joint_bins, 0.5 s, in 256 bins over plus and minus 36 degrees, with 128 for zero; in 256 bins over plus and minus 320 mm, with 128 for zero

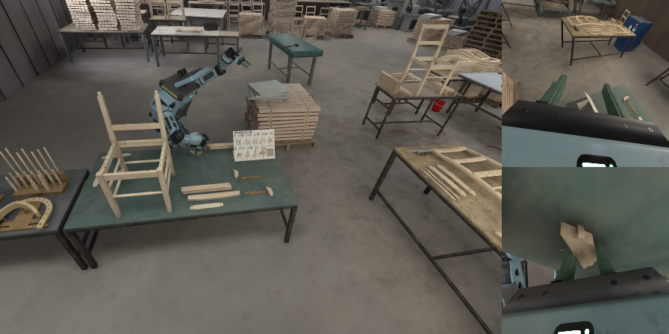R joints 81 34 -95 96 76 -88 -133, 315 -192 602, -47 -15 -87, 30 -95 0, 34. L joints 152 32 -69 66 63 -81 -149, 679 275 1398, 91 1 -42, 2 -100 0, 66. Torso joints 368. Base. Camera 1528 -1915 2130, -25 73 -64, 93 37 4

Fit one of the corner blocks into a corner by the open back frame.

134 134 132 144 133 119 136 0 119 139 129 146 137 110 137 142 128 128 128 128
